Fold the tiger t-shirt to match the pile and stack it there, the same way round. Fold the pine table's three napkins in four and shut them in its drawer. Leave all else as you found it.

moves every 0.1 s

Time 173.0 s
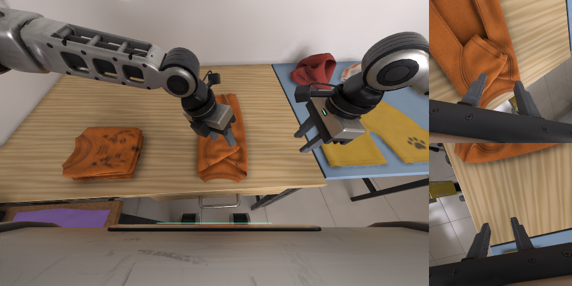C557 R559584304489599499498500600037e626523266 L508587308538592498575468442050e416521306 E500558

R479504495500498504500 L486500492506517501500
R479504495500498504497 L487499491507517502500
R479504495500497504500 L489499491507518502500
R479504494500497504500 L491500492506518501495e496495497
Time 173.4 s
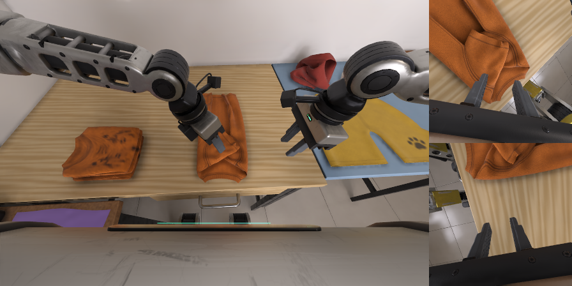C557 R550585302483599499494500600034e624523271 L502587305536593497557476421045e412520304 E500558

R478504494500497503500 L492501492506517501500
R478504494500497503500 L493500491507517501500
R479505494500497503500 L495501491506516501500
R479506494500498503500 L496503491504515501496
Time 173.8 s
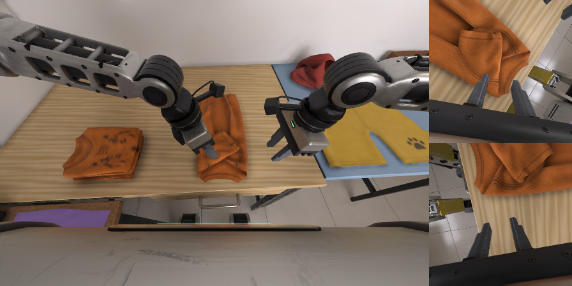C557 R540588299479598498490500599034e620524278 L499588301534594497535485407040e410519303 E500558

R478507493499498503500 L496506491504515501500
R477508493499497503497 L496508491504515500500
R478510493500497503500e486504517 L497510490504514500500
R478511493500498503500e486504517 L497511490504514500496
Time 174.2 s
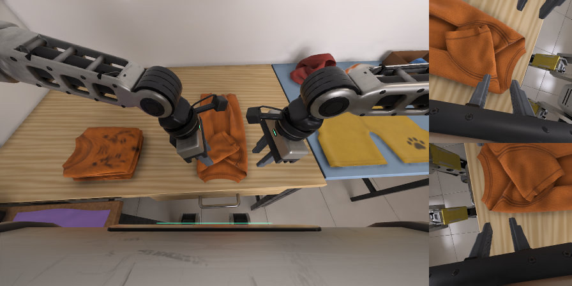C557 R530591296475597496486500599031e614526286 L498590297533594496513491401036e410521303 E500558

R478511492500498503500 L498512490505515500500
R477512491500498503500 L498514490505515501500
R477513491499498503500 L498515489504515501500e506504503
R479512492499498503500 L499514490504514500500e505503503
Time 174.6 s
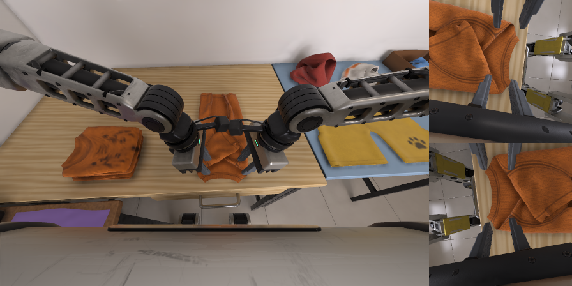C557 R520596292471596495483500599031e607529293 L497596292531595495490498401032e411522304 E500558

R487507495 L500508495502508500500
L500503498501502500497
L500501500500500500497
hold
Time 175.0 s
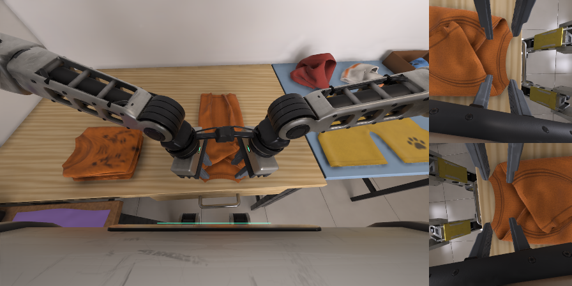C557 R517599291470595494482500598031e604531296 L496599291530595495483500401029e412524305 E500558

hold
hold
R500506499 L500506499
R501512499 L501512498
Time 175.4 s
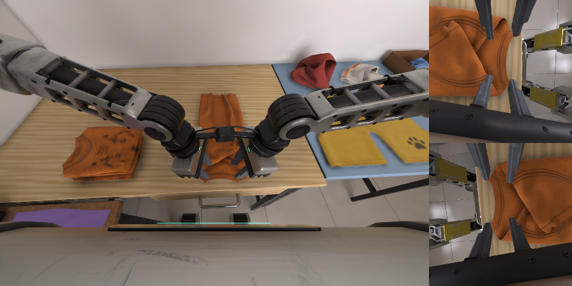C557 R517599291470595494482500598031e604532296 L496600291530595495483500401029e412524305 E500558

R501513499 L501513498
R501511499 L501511499
R501510498 L501510499
R501509499 L500509500
